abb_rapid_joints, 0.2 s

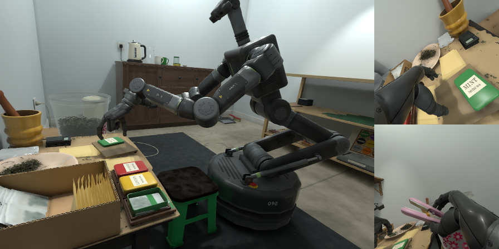R joints 63 24 -23 51 -31 49 116, 752 -178 160, 27 94 -19, 78 -10 61, 35, tips 12 21 124, 24 71 125, 7 70 125, -10 41 61, -22 40 56. L joints 73 16 -36 73 2 -85 59, 747 218 83, 2 3 -100, -84 -54 -3, 82, tips 15 1 125, 23 -96 125, 6 -96 126, -10 -40 65, -21 -39 59. Torso joints 22. Base. Camera 538 1031 379, -11 -95 -28, -99 9 8
T_ROB_R: MoveAbsJ [62.8,24.1,-23.0,50.8,-31.1,49.1,116.4], vmax, fine, tool0;
T_ROB_R: g_MoveTo 34.8;
T_ROB_R: Set_thumb [11.9,20.9,124.1];
T_ROB_R: Set_index [24.1,70.9,125.3];
T_ROB_R: Set_middle [6.7,70.4,125.3];
T_ROB_R: Set_ring [-9.8,41.5,61.0];
T_ROB_R: Set_little [-21.6,40.2,55.5];
T_ROB_L: MoveAbsJ [73.4,15.8,-36.3,73.2,2.3,-84.7,58.7], vmax, fine, tool0;
T_ROB_L: g_MoveTo 82.2;
T_ROB_L: Set_thumb [14.7,1.2,124.8];
T_ROB_L: Set_index [23.5,-96.1,125.2];
T_ROB_L: Set_middle [6.4,-95.9,125.6];
T_ROB_L: Set_ring [-9.8,-40.3,65.2];
T_ROB_L: Set_little [-21.2,-38.9,58.8];
Set_torso [21.7];
Set_base [0.0,0.0,0.0];

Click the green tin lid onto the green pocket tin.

T_ROB_R: g_MoveTo 20.0;
T_ROB_R: Set_thumb [12.8,25.7,123.4];
T_ROB_R: Set_index [23.4,69.2,125.5];
T_ROB_R: Set_middle [6.7,69.6,125.1];
T_ROB_R: Set_ring [-9.8,41.5,60.8];
T_ROB_R: Set_little [-21.4,40.2,55.5];
T_ROB_L: g_MoveTo 85.3;
T_ROB_L: Set_thumb [14.8,3.5,124.2];
T_ROB_L: Set_index [23.4,-97.0,124.9];
T_ROB_L: Set_middle [6.4,-96.9,125.5];
T_ROB_L: Set_ring [-9.8,-40.4,65.7];
T_ROB_L: Set_little [-21.0,-39.0,59.3];
